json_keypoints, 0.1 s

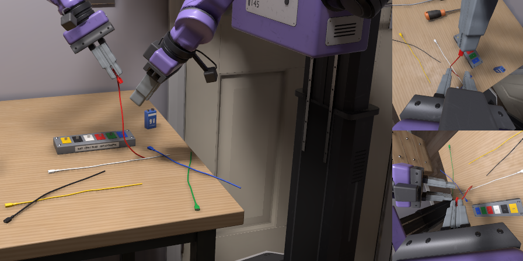R 539 13 999, -39 41 -83, 81 -28 -52, 4. L 501 65 957, 37 -44 -82, -77 -64 0, 30. Camera 1082 1234 1401, -48 -79 -37, -86 51 3
{"right": {"points": [586.7, -36.1, 1098.4, 529.8, 15.9, 1005.6, 549.1, 9.2, 993.1]}, "left": {"points": [457.3, 117.8, 1054.9, 482.2, 48.5, 956.8, 520.4, 80.5, 956.6]}}

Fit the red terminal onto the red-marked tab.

{"right": {"points": [575.6, -46.1, 1084.0, 532.0, -1.0, 981.3, 547.3, -10.5, 972.6]}, "left": {"points": [456.3, 106.7, 1025.8, 481.4, 37.5, 927.8, 519.6, 69.4, 927.7]}}
